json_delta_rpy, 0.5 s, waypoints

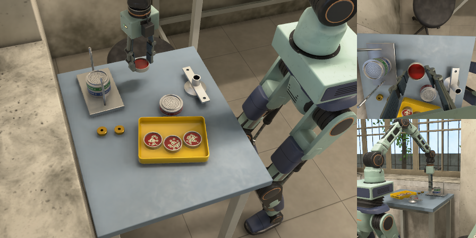R 512 -180 101, 0 0 -100, -95 -31 0, 54. Base. Camera 733 699 929, -24 -58 -78, -95 32 5

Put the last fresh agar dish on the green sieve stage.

{"arm": {"position": {"x": 107.1, "y": 7.1, "z": 32.8}, "rotation": {"roll": 0.0, "pitch": -0.2, "yaw": 0.0}, "grip": 0.37}, "base": {"forward": -0.1, "left": 0.1, "turn_left": 0.0}}
